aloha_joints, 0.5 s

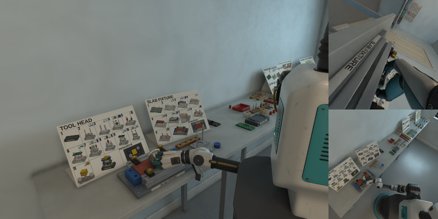R joints -8 11 102 33 -16 -104, 518 -296 87, 85 -47 -24, 49 87 0, 46, tips 15 16 125, 24 77 125, 7 78 126, -10 41 64, -21 39 59. Torso joints 461. Base. Camera 133 490 664, 37 -86 -35, -92 -38 -4
[-0.132, 0.190, 1.785, 0.574, -0.288, -1.815, 0.48, 0.015, 0.016, 0.125, 0.024, 0.077, 0.125, 0.007, 0.078, 0.126, -0.010, 0.041, 0.064, -0.021, 0.039, 0.059, 0.461, 0.000, 0.000, 0.000]

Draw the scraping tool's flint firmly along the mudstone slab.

[-0.121, 0.210, 1.886, 0.428, -0.533, -1.526, 0.48, 0.015, 0.016, 0.125, 0.024, 0.078, 0.125, 0.006, 0.078, 0.126, -0.010, 0.041, 0.066, -0.021, 0.039, 0.059, 0.461, 0.000, 0.000, 0.000]
